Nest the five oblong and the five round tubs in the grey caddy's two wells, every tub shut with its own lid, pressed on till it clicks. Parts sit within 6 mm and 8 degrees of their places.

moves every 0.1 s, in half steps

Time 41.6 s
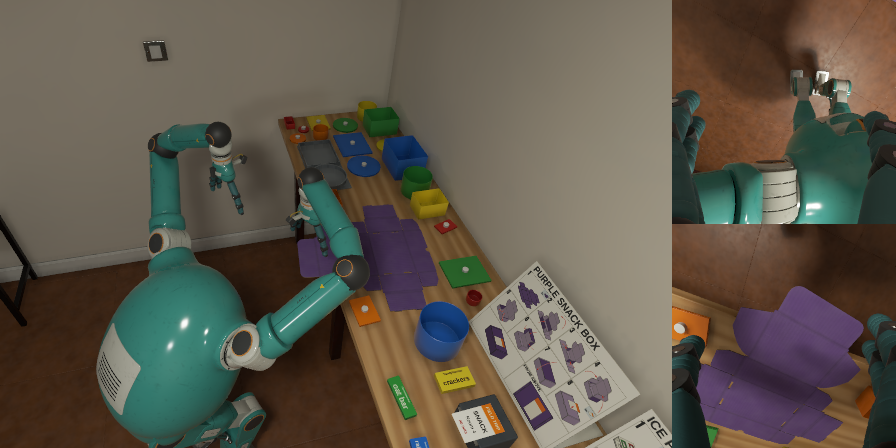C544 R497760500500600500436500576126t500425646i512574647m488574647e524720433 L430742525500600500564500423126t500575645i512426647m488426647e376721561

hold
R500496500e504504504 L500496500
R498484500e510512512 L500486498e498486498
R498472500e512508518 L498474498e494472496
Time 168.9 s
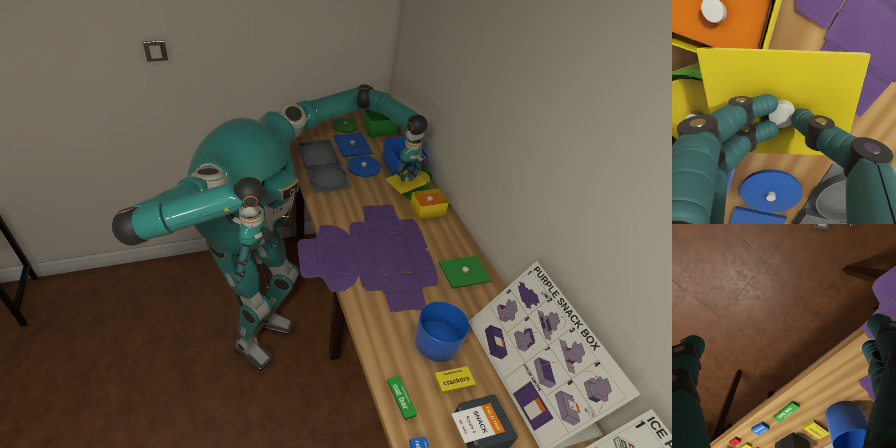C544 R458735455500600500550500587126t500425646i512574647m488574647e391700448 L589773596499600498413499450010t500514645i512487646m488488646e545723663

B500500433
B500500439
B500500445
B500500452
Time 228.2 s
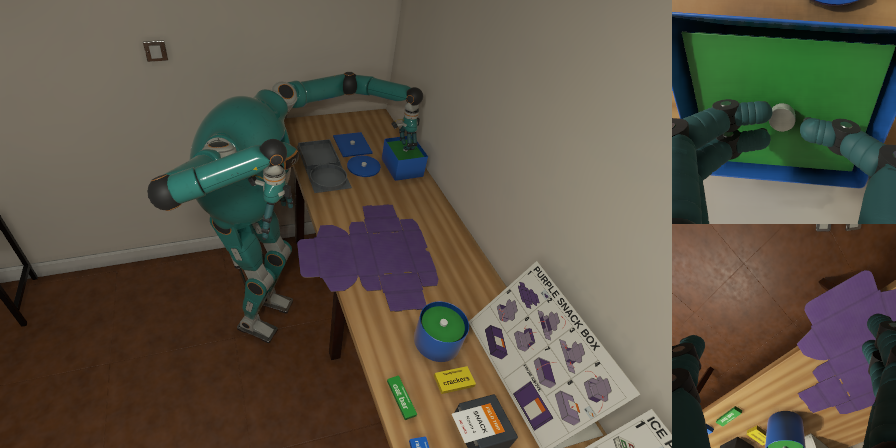C544 R471735497500600500536500593126t500425646i512574647m488574647e402700480 L597782666501600493472507596021t500521629i512483632m488483631e532732708

L430486497504524500500e469478546
L408500499502532500500i500492500
L398506499502534502500i500497500m500497500
L398510499502536502500
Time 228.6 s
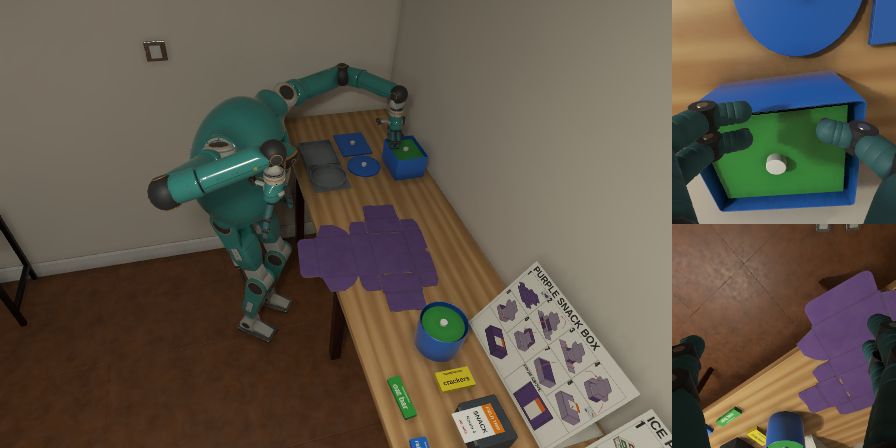C544 R471735497500600500536500593126t500425646i512574647m488574647e402700480 L581779665501600496491504600046t500532629i512470631m488469630e523727719

L400522499502536500500
L408538497502532500500t500499500
L418546499502528502500
L438540501502522502500
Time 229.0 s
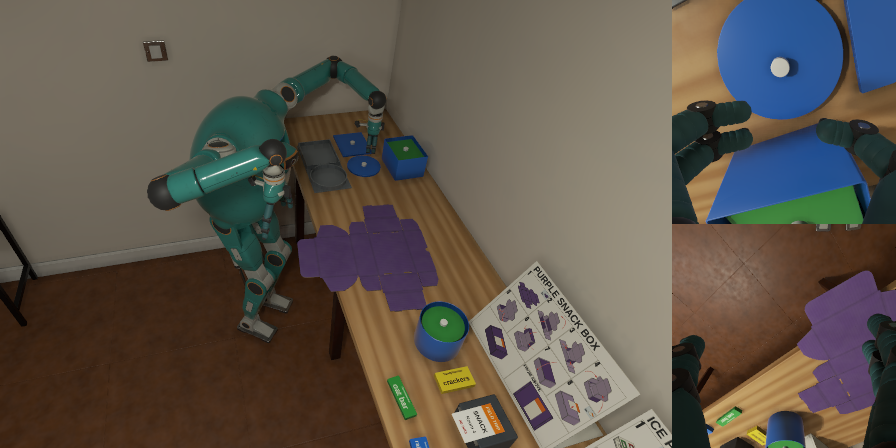C544 R471735497500600500536500593126t500425646i512574647m488574647e402700480 L558787665500600498519502598046t500532629i512469631m488469630e514724728

L458528501500514500500
L478516498
L492504500500502502500
hold
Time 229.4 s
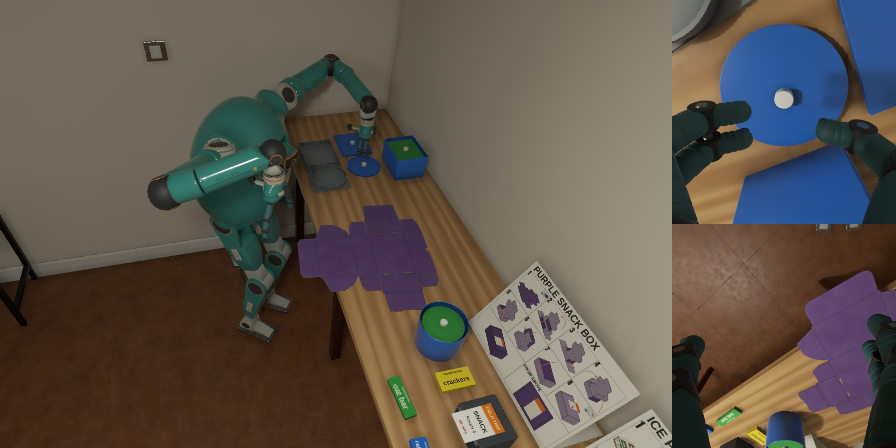C544 R471735497500600500536500593126t500425646i512574647m488574647e402700480 L552791665500600499525501597046t500532629i512469631m488469630e512723729

hold
L504522500t500494500i500504500m500504500
L508544500i500505500m500505500
L508560500t500494500i500505500m500505500
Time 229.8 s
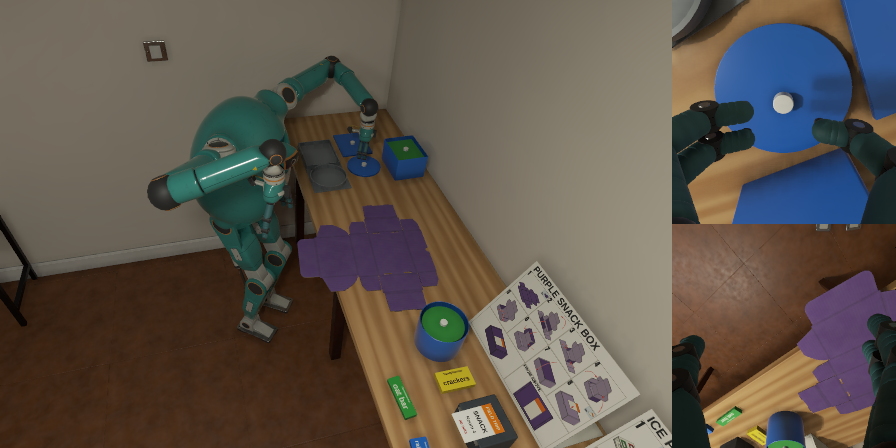C544 R471735497500600500536500593126t500425646i512574647m488574647e402700480 L552796665500600499525501597039t500528629i512472631m488472630e513726729

L508564500i500505500m500505500
L506554500i500505500m500505500
L502538500t500498500i500505500m500505500
L500522500t500498500i500505500m500505500
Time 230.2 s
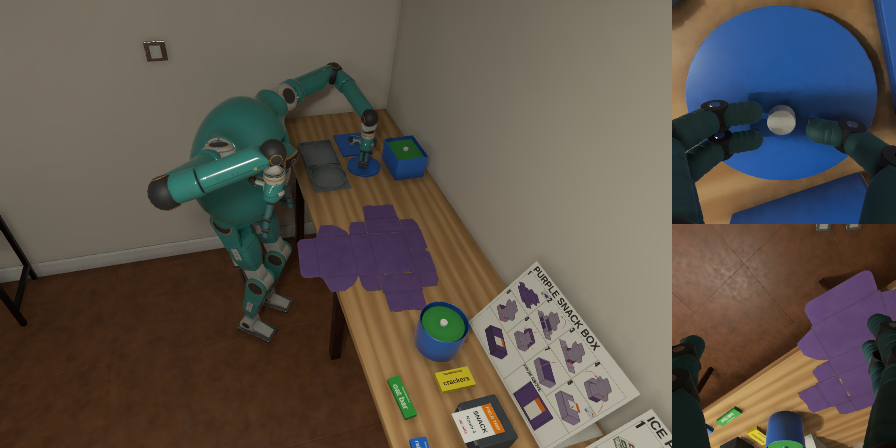C544 R471735497500600500536500593126t500425646i512574647m488574647e402700480 L554806665499600499525501597031t500525629i512477631m488477630e515732728

L500510500t500497500i500505500m500505500
Lt500497500i500505500m500505500
Lt500497500i500505500m500505500
Lt500496500i500505500m500505500
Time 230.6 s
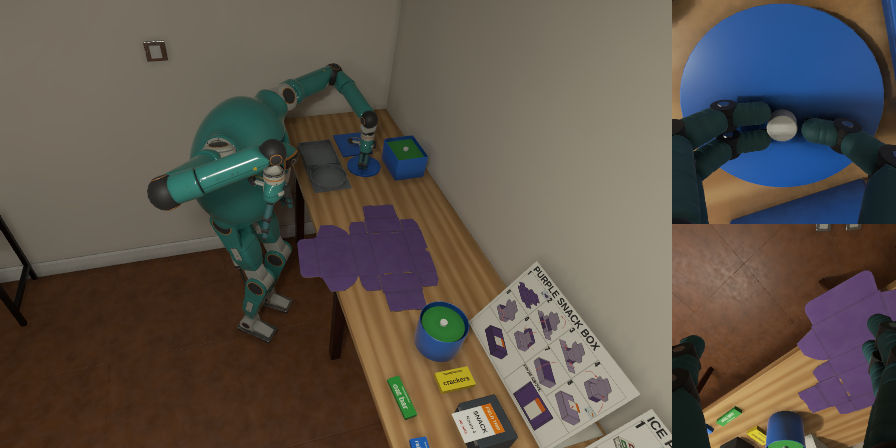C544 R471735497500600500536500593126t500425646i512574647m488574647e402700480 L554808665500600499525501597021t500521629i512483630m488483630e515733728

Lt500496500i500505500m500505500
Lt500496500i500505500m500502500
Lt500496500i500505500m500499500
Lt500498499i500502499m500502499
Lt500493495i500507496m500507497
Lt500487491i500511493m500511494
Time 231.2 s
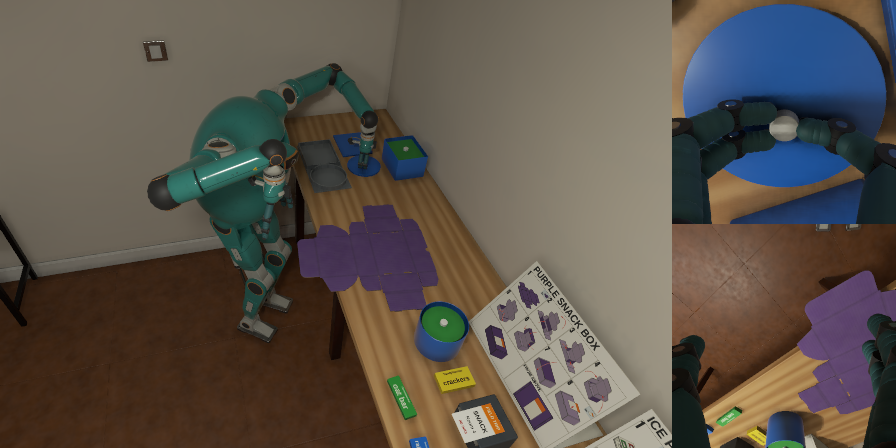C544 R471735497500600500536500593126t500425646i512574647m488574647e402700480 L554808665500600499525501597014t500517629i512487631m488487630e515733728

hold
L500494500t500487493i500512494m500511495
L500476500
L500454498m500512494
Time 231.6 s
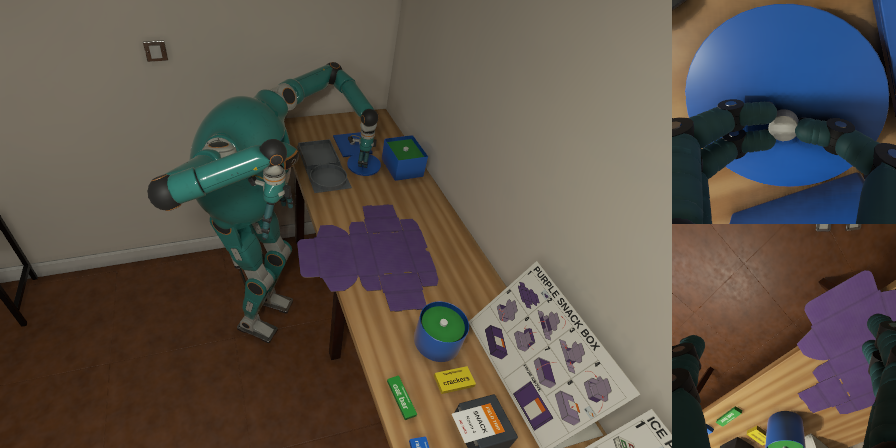C544 R471735497500600500536500593126t500425646i512574647m488574647e402700480 L554805665500600499525501597013t500517629i512487631m488487631e514731728

L500432488500504500500i500513492
L500418478500506500500t500487492m500513493e506466494
L500414472500508500500
L500414470500508500500t500486492
